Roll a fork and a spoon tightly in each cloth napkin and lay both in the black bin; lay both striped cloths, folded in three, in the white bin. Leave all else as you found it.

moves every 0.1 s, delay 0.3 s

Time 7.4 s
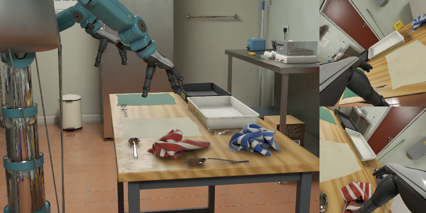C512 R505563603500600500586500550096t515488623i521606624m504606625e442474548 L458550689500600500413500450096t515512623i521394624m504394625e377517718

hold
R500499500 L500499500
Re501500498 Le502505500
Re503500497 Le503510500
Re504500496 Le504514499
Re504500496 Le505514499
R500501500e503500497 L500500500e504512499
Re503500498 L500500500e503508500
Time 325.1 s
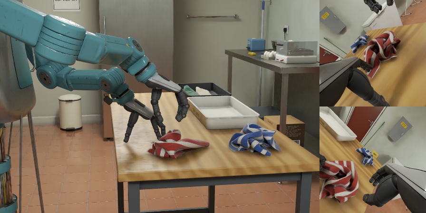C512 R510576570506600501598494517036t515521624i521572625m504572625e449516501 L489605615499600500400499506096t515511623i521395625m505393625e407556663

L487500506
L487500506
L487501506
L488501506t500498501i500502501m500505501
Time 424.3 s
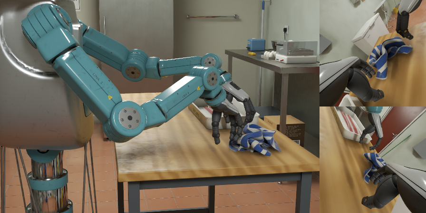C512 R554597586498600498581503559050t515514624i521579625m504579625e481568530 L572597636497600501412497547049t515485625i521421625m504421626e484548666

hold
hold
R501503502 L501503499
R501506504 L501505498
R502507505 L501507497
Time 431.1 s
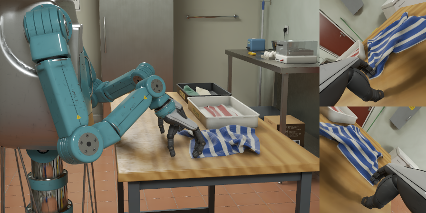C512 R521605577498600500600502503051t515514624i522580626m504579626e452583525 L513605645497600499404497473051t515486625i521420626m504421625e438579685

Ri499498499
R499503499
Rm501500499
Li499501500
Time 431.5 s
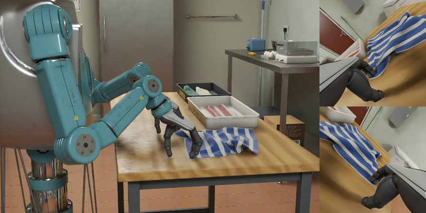C512 R519604577498600500600502501050t515514624i522579626m504579626e451583526 L511605645497600499404497472050t515486625i522421625m504421625e437579685

Ri500501500
R498502499m500501500 L498501500
R493502498m499501501 L492501500500499501500
R487501498 L487501501i500500501
R483502497500499501500 L484501501500499500500
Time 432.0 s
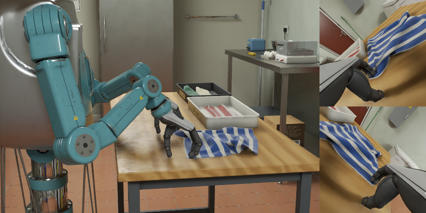C512 R519605577497600500600503501050t515514624i521579625m505579625e450583525 L511605645497600499404497472050t515486625i521421625m504421625e437579685

R482502497e490500491 L483501501500499500500
R482502497499499501500m500499500e491499491 L482502501500499501500
R483502497 L483502501500499501500
R485502497 L485502501500499501500
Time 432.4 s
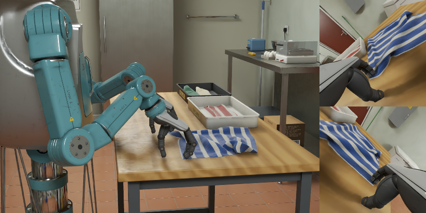C512 R513605576497600500600503502051t515514624i521579625m504580625e446584523 L505605646497600499405497470050t515486625i521420626m504421625e432580687

R488502498m500499500 L488502501500499501500i500502499
R491502499 L491502500
R494502499500499501500 L494502500i500502499
Ri500500501
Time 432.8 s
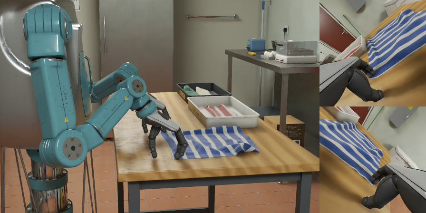C512 R507605575497600500600503502051t515514624i521579625m504580625e442583520 L498605646497600499405497469050t515486625i521420626m504421625e427580688

Li500501500
Rm500499501
hold
R499501500 L500500500
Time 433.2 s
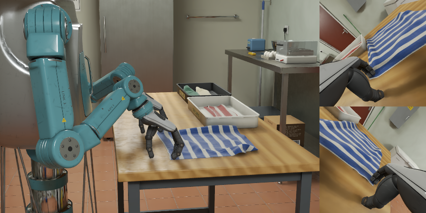C512 R505605575497600500600503503050t515514624i521579626m504579626e441583520 L497605646497600499405497468050t515486625i521422625m504421625e426580688

R499496500e492497507 L500495500e495498492
R500488500i500500499m500500499e486490513 L501486500500500500500e489493483
R500478500e485483516 L500478500i500499500e488487479
R500473499e488481516 L499473500e490485479
R500474499e490481514 L500474500e492484481
R500477500e491481511 L501477500e493483484
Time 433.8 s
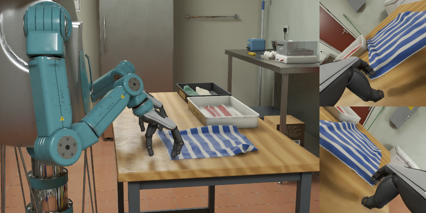C512 R505601575497600500600503503050t515514624i521579626m504579625e437580524 L497601646497600499405496468049t515486625i521422625m504421625e422577683

R500479501e492480510 L500479501e493483485
R500480500e491480511 L500480500e493483484
R500483500e489480511 L500483500e491483483
R500488500e487481510 L500489500e489484483
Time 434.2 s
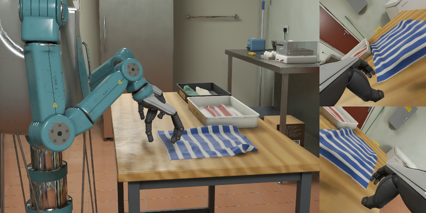C512 R505590575497600500600503503050t515514624i521579625m504579625e434571530 L497590646497600499405496468050t515486625i521421625m504421625e419570676

Re490490509 Le492492486
R500500500
hold
hold
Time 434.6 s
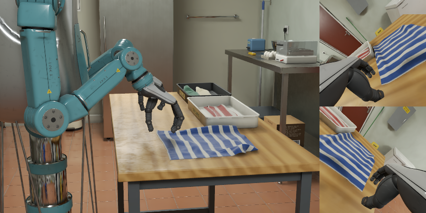C512 R505584575496600500600504503050t515514624i521579625m504579625e429564534 L497584646497600499405496469050t515486625i521421625m504421625e415564669

hold
B498501500
B489501500
B474502499
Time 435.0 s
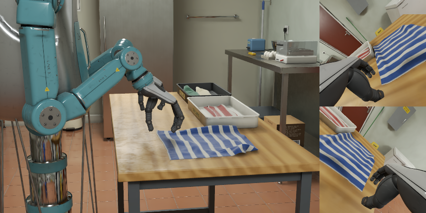C512 R505584575496600500600504503050t515514624i521579625m504579625e429565535 L497584646497600499405496468050t515486625i521421625m504421625e415564669

B460504499
B449505499
B443505499
B442505499
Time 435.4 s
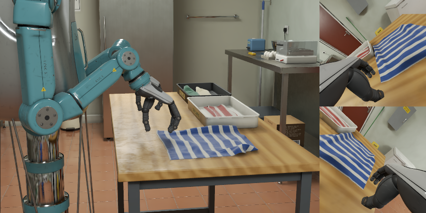C512 R499584574496600500600504503050t515514624i521579625m504579625e419565534 L490584646496600499405496469050t515486625i521421625m504421625e405564669

B445505499
B452505499
B463504500
B477502500
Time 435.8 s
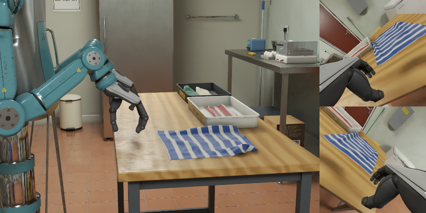C512 R473584573497600500600503503050t515514624i521579625m504579625e394565534 L465584645497600499405497469050t515486625i521421625m504421625e380564668

hold
hold
hold
hold
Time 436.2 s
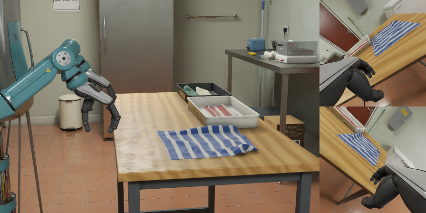C512 R458584573497600500600503503050t515514624i521579625m504579625e382565533 L450584645497600499405497469050t515486625i521421625m504421625e369564668

hold
hold
L501500500
hold
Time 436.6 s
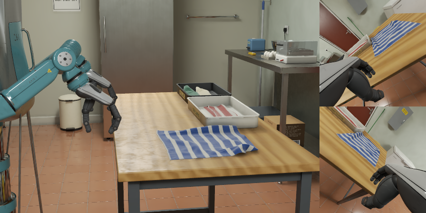C512 R459584573496600500600504503050t515514624i521579625m504579625e383565533 L451584645497600499405497469050t515486625i521421625m504421625e370564668

hold
R502500500i500501500m500501500 L502500500i500499500m500499500
R511500501t500494500i500506500m500507500e514499496 L511500500500501500500t500506499i500493500m500494500e513499507
R522501503500499500500t500488500i500512500m500512500e528498490 L522501500500503500500t500512499i500488500m500488500e524497513
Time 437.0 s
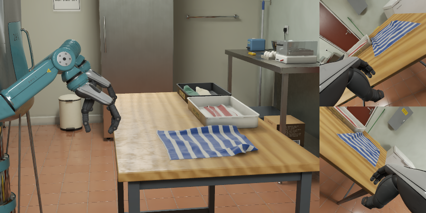C512 R459584573496600500600504503050t515514624i521579625m504579625e383565533 L451584645497600499405496469050t515486625i521421625m504421625e370564668

R529502503500498500500t500484500i500515500m500516500e536496486 L529502501500503500500t500516500i500485500m500484500e527496510
R530502503t501485500i500517500m500517500e538493484 L530502501500503500500t500515501i500483500m500483500
R529503503500498500500t501485498m500515500e535491486 L529502501500503499500t501514499m500485500
R530504502i500506499m500510500e528493495 L530504501500504499500t500510499
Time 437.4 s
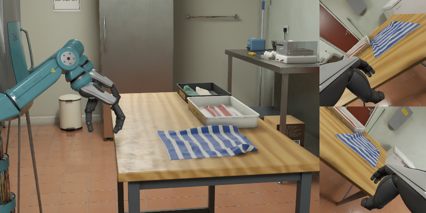C512 R465584574497600499600504504067t515506625i521588625m504588625e393564530 L457584645497600499404496471067t515494624i521412625m504412625e378563671

R531505503501498499500i500504499e522494502 L530506501500504499500i500496499e524494506
R530506504e522493501 L530507501500504499500e525491511
R529508504500498499500e523491498 L529508501500503499500m500499500e523491508
R528509503e522491498 L528509501500503500500
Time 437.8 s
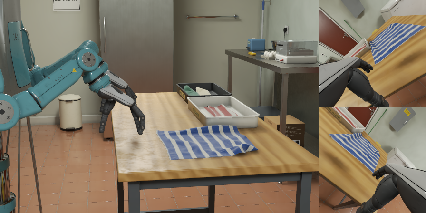C512 R478586575496600499600504506096t515489623i521603625m504606625e406561527 L470586645497600499403497476096t515511623i521397625m504395626e388561671

R526511502 L526510501500503500500
R525512502501499500500 L524512501500503499500
R522513503501498499500 L521513501499503499500
R520513503e513493501 L519514501500503499500e513493503
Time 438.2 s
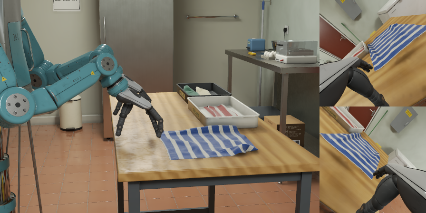C512 R490589576497600499600503508096t515488623i521606624m504606625e415557527 L482589645497600500402497481096t515512623i521394624m504394626e397558673

R516514502500499499500e515491497 L517513502500503499500e514491508
R515513501500499500500 L514514502e511493505
R511512501 L511513501500502500500
R508511501 L508511500
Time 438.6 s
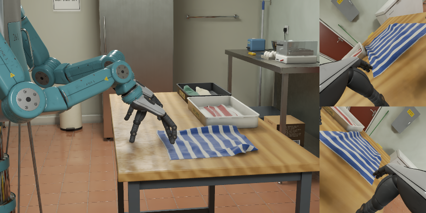C512 R500595577498600500599502510096t516488623i521606624m504606625e421554528 L491595645498600500401498485096t515512622i521394624m504394626e403555673

R504510501500499499500 L504510500
R501510501 L502509500
R500510500 L500509500
R500510499 L500509500
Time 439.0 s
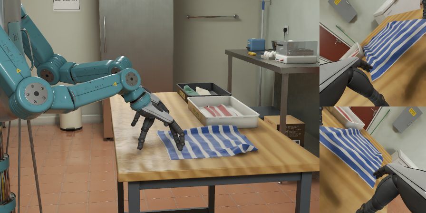C512 R504600577497600500599503511096t516488623i521606624m504606625e423553530 L496600646497600500401497488096t515512622i521394624m504394626e406554673

R500507500 L500508500
R500505500 L500505500
L499503500
L499502500500501500500
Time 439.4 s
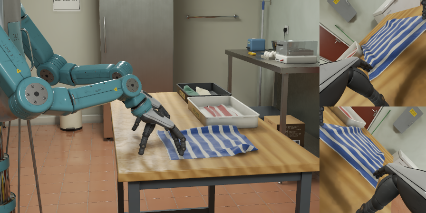C512 R504604577498600499599502512096t516488623i521606624m504606625e423554530 L496604646498600500401498488096t515512622i521394624m504394626e406554672

hold
hold
R494501499t500501501i500498501m500498501 L494501500t500499501i500501500m500502500
R488501498i500499500 L489501499
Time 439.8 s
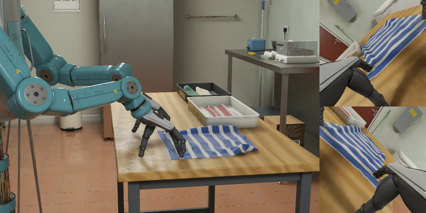C512 R504605577499600499599502512096t516488623i521606624m504606625e422554530 L496605646498600500401498488096t515512622i521394624m504393625e405554672

R486501498 L486501499
R485501498 L485501498m500503500
R486501498i500503499 L486501498
R486501498m501498500 L486500498
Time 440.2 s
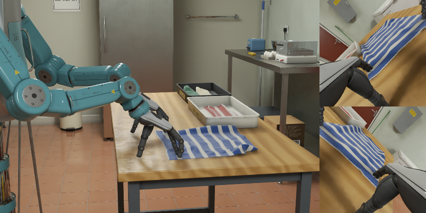C512 R501605577499600500599501512096t515489623i521603625m504607625e420555529 L493605646498600500401498488096t515511623i521395624m504393625e402555673

R486501498m501497500 L486500499
R485501498 L486501498
R486501498 L487500498m501501501
R486501498m500498500 L486500498
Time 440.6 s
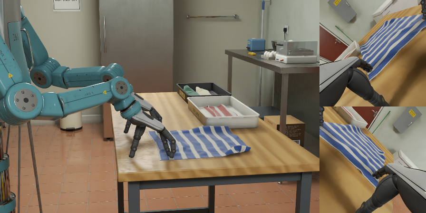C512 R495605576499600499599501512096t515489623i521603625m504606625e415557526 L487605645498600500401498488096t515511623i521395624m504395625e397557675

R486501498 L486501499
R486501498500500501500 L486501498
R486501498m499499500 L486501498
R487501498t500502500i500499500m499496500 L487501498t500498501i500502501m499503500
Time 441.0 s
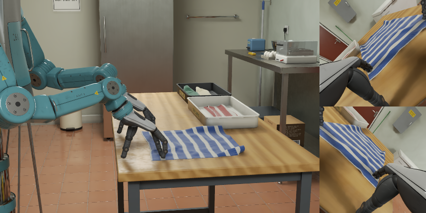C512 R489605576499600500599501512096t515489623i521603625m505605625e410559524 L481605644498600500401498489096t515511623i521395624m505395625e392559676

R490502499500500499500 L491502499500500499500t500497501i500507502m499501500
R494503500501500497500t500503501m500495501 L494503499500500497500t500498501i500504501m499502500
R495503500501500496500t500506502m500498501 L496503500500500496500t500497501i500503501
R496503499501500495500t500504500i500502499m500496500 L496503500501500495500t500491502i500505501m500505501
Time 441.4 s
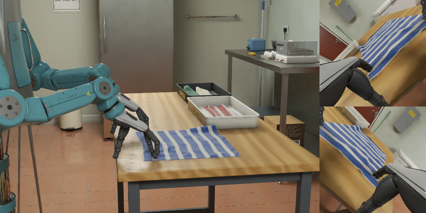C512 R484605575499600500599501512096t516490624i521601626m504604625e406560522 L476605644499600500401499488096t515510624i521396625m504395625e387560677

R496504499500500495500t500503500i500501499e492501494 L496503500501500495500t500496500i500502500m500505500
R496504499500500495500t499499499i500501499m500495500 L496503500501500495500t500498499i500503499m500505500
R496504500501500495500t499497500 L497504500501499494500t500504499i500502499m500505500
R496504500501500494500i500499499m500495501 L497503500501499494500i500504499m500505500
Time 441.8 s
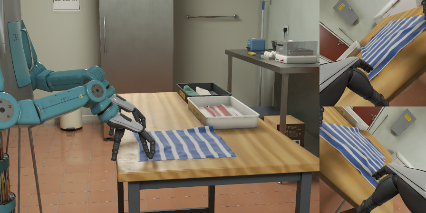C512 R482606575506600501599494512089t516495625i521598626m504600625e402560520 L474606644506600501401506489089t515504625i521402626m504397625e383561677

R496504499501500494500t500504500i500501499m500499500 L496503499500500494500i500503500m500505500
R496504499501500494500t501513502i500501500m500497500 L496503499500500494500t500501500i500504500m500505500
R496504499500500495500t500503500i501504498m500496500 L496502499501500494500m500506500
R496503499500500496500t500502499i501497498 L496502499501500495500t500492502i500506501m500502501e492500502
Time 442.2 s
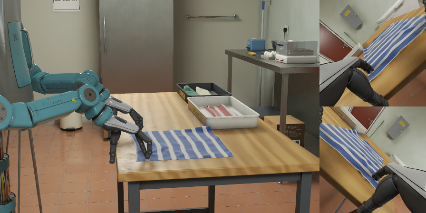C512 R481607575515599502598485512088t515492624i520596627m504596625e398561518 L473607644514599502402514488088t515507624i521406625m504402625e378562677

Ri500495499 Lt500497500i500500501m500502500e496499503
R500501500500500499500t500502499i500495498 Lt500497500i500499500m500502500
Rt500506500i500501500m500496500 Lt500499499
Rt500517500i500494501m500491499 Lt500497499
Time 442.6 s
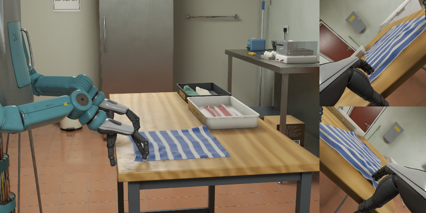C512 R479607574522598503597478512080t515500625i521595627m504594625e394562518 L471608643522597503403522488081t515504625i521410626m504406625e374562677

Rt500500501i500499500m500499500 Lt500497500
Rt500497500 Lt500499500i500501500
R501501500 Lt500489501i500509500m500505500
L501501500t500498500i500499500m500501500
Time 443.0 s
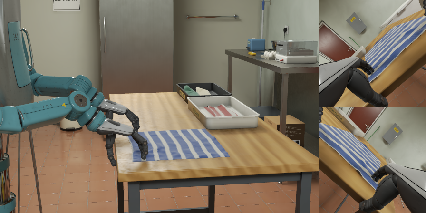C512 R479607575522597502597477512070t515505624i521591626m504590625e394562518 L471608643522597503403522488078t515501624i521409625m504407625e374562677

Lt500496500i500503500m500502500
Lt500502499i500495500m500499500
hold
Li500495500
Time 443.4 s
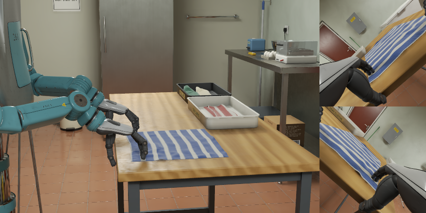C512 R479607575522597502597477512075t515502624i521592626m504592625e394562518 L471607643522597503403522488072t515497625i521411626m504409625e374562677

R500501500 Lt500498500i500499500m500501500
R499501500500500500500t500506500i500497500m500498500 L498501500500500499500t500493500i500505500m500503500
R498501500501500499500t500501500i500499500m500499500 L497501500t500495501i500503500m500504501
R497501499501500498500t500504500i500496500m500495500 L497501500500500499500t500499500i500504500m500505500
R496501499500500498500t500507500i500496500m500496500 L497501500500500498500t500494500m500502500
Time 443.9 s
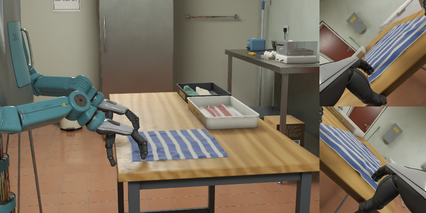C512 R479607575522597502597477512075t515502624i521592626m504592625e393562518 L471608643522597503403523488074t515497624i521407626m504408625e374562677

R497501500500500498500t501517500i500490500m500494500 L496501500500500498500t500485499i500508500m500505500
R497501500500500498500t500502500i500497500m500497500 L496501500500500498500t501481499i500511500m500506500
R497500500500500498500t500497500i500496500m500495501 L497501500501500498500t501473496i500517499m500511499
R497501499500500498500i500495500m500495501 L498501500501500498500t501478497i500513499m500510499
